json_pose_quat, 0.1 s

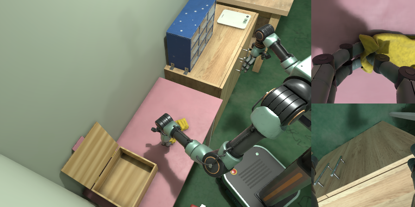R 476 -199 130, 0 0 -100, 0 100 0, 126, tips 0 -75 146, 12 74 147, -12 74 147. L 404 484 25, 1 -2 -100, 58 -81 2, 0, tips 0 12 145, 12 -5 147, -12 -5 147. Base. Camera -74 718 1246, 50 -22 -84, -54 -83 -11
{"right": {"position": [0.476, -0.199, 0.130], "rotation": [0.001, 0.000, -1.000, 0.001], "gripper": 0.126, "thumb": [0.000, -0.075, 0.146], "index": [0.012, 0.074, 0.147], "middle": [-0.012, 0.074, 0.147]}, "left": {"position": [0.404, 0.484, 0.025], "rotation": [0.011, 0.952, 0.305, 0.003], "gripper": 0.000, "thumb": [0.000, 0.012, 0.145], "index": [0.012, -0.005, 0.147], "middle": [-0.012, -0.005, 0.147]}, "base": [0.000, 0.000, 0.000]}

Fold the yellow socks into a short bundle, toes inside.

{"right": {"rotation": [0.000, 0.000, -1.000, 0.000]}, "left": {"position": [0.408, 0.469, 0.057], "rotation": [-0.022, 0.964, 0.265, -0.004], "thumb": [0.000, 0.000, 0.141], "index": [0.012, 0.006, 0.142], "middle": [-0.012, 0.005, 0.143]}}
